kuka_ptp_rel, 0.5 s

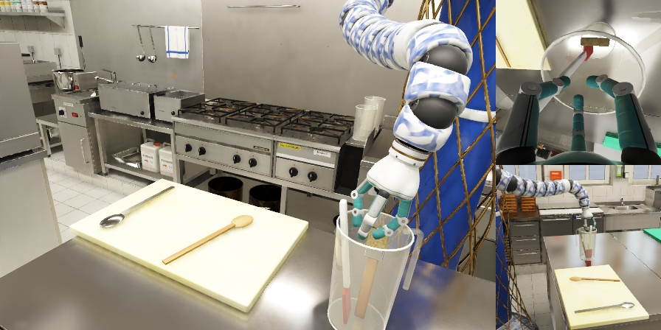R joints -27 20 -25 6 -38 -31 -30, 537 451 235, 27 -9 -96, -15 98 -14, 30, tips 0 -23 146, 20 11 146, -20 12 147. Torso joints 872. Camera 916 907 585, -27 -89 -38, -96 28 3

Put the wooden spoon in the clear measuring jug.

PTP_REL {A1 11.19, A2 -1.53, A3 -8.59, A4 1.46, A5 -11.15, A6 -2.07, A7 -9.27}
GRIP(41.2)
SET_thumb({thumb_x 0.0, thumb_y -6.0, thumb_z 0.0})
SET_index({index_x 5.6, index_y 3.5, index_z 0.1})
SET_middle({middle_x -4.3, middle_y 3.3, middle_z 0.4})
